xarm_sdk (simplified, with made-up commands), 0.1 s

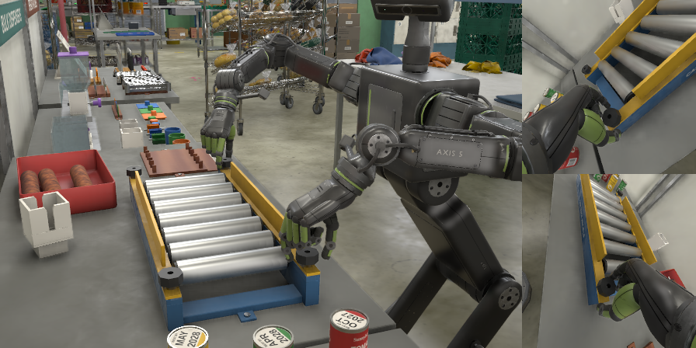R 463 -176 1020, -1 0 -100, 58 82 -1, 31, tips 15 16 124, 15 80 125, 6 44 74, -10 40 66, -21 39 59. L 462 395 1025, 0 0 -100, -99 16 -1, 31, tips 15 -16 125, 15 -79 125, 7 -43 74, -10 -40 66, -21 -39 60. Base. Camera 804 1179 1457, -29 -90 -32, -95 31 0
right.set_servo_cartesian([463.5, -175.6, 1020.1, -179.5, -0.6, 144.9])
right.set_gripper_position(278)
right.move_thumb(15.2, 15.5, 124.1)
right.move_index(14.9, 80.1, 125.4)
right.move_middle(6.0, 43.8, 74.4)
right.move_ring(-10.1, 39.9, 66.0)
right.move_little(-21.5, 38.5, 59.3)
left.set_servo_cartesian([461.5, 395.2, 1024.9, -179.7, -0.1, -99.3])
left.set_gripper_position(270)
left.move_thumb(15.1, -15.6, 124.6)
left.move_index(15.0, -78.7, 125.2)
left.move_middle(6.5, -43.5, 74.0)
left.move_ring(-10.3, -40.1, 66.2)
left.move_little(-21.2, -38.8, 59.9)
base.move(0.0, 0.0, 0.0)

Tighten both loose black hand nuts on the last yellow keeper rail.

right.set_servo_cartesian([479.3, -164.4, 1018.8, -179.3, -0.6, 144.9])
right.set_gripper_position(268)
right.move_thumb(14.8, 15.7, 124.2)
right.move_index(14.2, 78.6, 125.2)
right.move_middle(6.0, 43.8, 74.5)
right.move_ring(-10.3, 40.1, 65.5)
right.move_little(-21.2, 38.6, 59.5)
left.set_servo_cartesian([463.2, 393.7, 1024.4, -179.8, -0.1, -99.3])
left.set_gripper_position(271)
left.move_thumb(14.6, -15.7, 124.6)
left.move_index(15.0, -78.5, 125.2)
left.move_middle(6.5, -43.7, 73.6)
left.move_ring(-10.4, -40.3, 66.3)
left.move_little(-20.8, -38.8, 59.9)
